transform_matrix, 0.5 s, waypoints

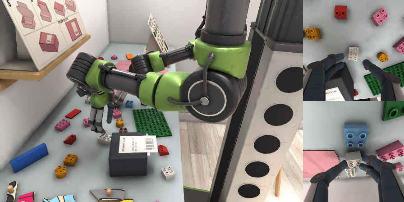R 412 -201 778, 52 10 -85, -19 98 0, 26, tips 0 -22 145, 12 24 147, -12 20 146. L 365 47 825, 0 0 -100, -14 -99 0, 44, tips 0 31 146, 12 -30 147, -12 -30 147. Base. Camera 103 621 1281, 15 -85 -50, -98 -20 3
right matrix: -0.833 -0.192 0.519 0.412 -0.163 0.981 0.101 -0.201 -0.529 0.000 -0.848 0.778; gripper: 0.026; thumb: 0.000 -0.022 0.145; index: 0.012 0.024 0.147; middle: -0.012 0.020 0.146
left matrix: 0.991 -0.137 0.000 0.365 -0.137 -0.991 -0.001 0.047 0.000 0.001 -1.000 0.825; gripper: 0.044; thumb: 0.000 0.031 0.146; index: 0.012 -0.030 0.147; middle: -0.012 -0.030 0.147
base: 0.000 0.000 0.000

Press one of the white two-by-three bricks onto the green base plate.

right matrix: -0.833 -0.193 0.518 0.412 -0.164 0.981 0.101 -0.201 -0.528 -0.001 -0.849 0.772; gripper: 0.038; thumb: 0.000 -0.029 0.145; index: 0.012 0.031 0.147; middle: -0.012 0.028 0.147
left gripper: 0.045; index: 0.012 -0.031 0.147; middle: -0.012 -0.031 0.147
